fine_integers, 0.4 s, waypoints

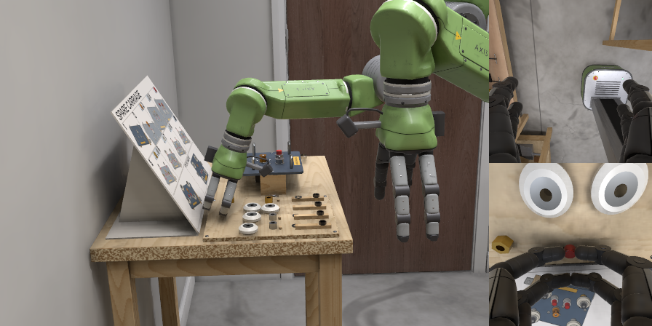R 681 -91 839, 34 -1 -94, 5 100 0, 10, tips 18 -13 131, 18 13 131, -18 6 130, -18 -6 130. L 386 364 1009, 0 0 -100, 0 -100 0, 126, tips 18 74 147, 18 -74 147, -18 -74 147, -18 74 147. Base. Camera 584 1164 1336, 2 -95 -30, -100 -1 -5
68054,-9088,83931,674,27934,-90,982,1837,-1314,13075,1842,1268,13099,-1842,645,13013,-1842,-641,12999,38589,36433,100870,31416,-10,-24,12610,1842,7399,14658,1842,-7408,14654,-1842,-7408,14653,-1842,7406,14654,0,0,0

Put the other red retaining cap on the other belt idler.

63747,-15771,87719,3702,27703,-612,0,1837,-1035,12943,1842,784,12845,-1842,440,12898,-1842,-435,12898,38527,36401,100905,31426,-10,-2,12610,1842,7399,14658,1842,-7408,14654,-1842,-7408,14653,-1842,7406,14654,7,-3,1
